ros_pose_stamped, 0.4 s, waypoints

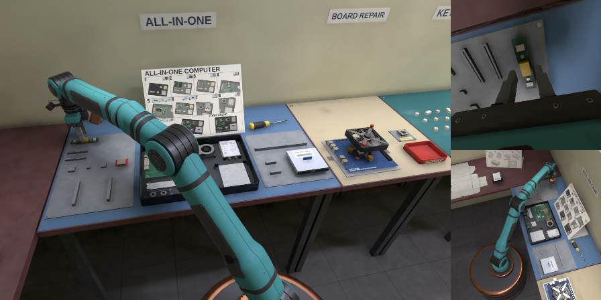R 686 710 44, -1 -1 -100, 99 14 -1, 32. Camera -293 213 786, 75 -8 -65, -7 -100 3
pose: {position: {x: 0.6858, y: 0.7097, z: 0.0438}, orientation: {x: 0.657, y: 0.754, z: -0.005, w: 0.000}}
gripper: {position: 0.0320}

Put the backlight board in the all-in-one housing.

pose: {position: {x: 0.6850, y: 0.7086, z: 0.0226}, orientation: {x: 0.657, y: 0.754, z: 0.001, w: 0.000}}
